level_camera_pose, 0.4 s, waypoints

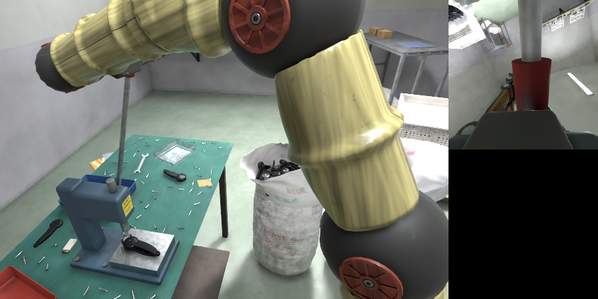R -164 143 736, 41 6 91, -85 -33 41, 18. Base. Camera 1532, -2 53 85, 100 4 0
R459536434541506591415467541018 B500500500

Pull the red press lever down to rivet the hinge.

R484547426560524576437455563017
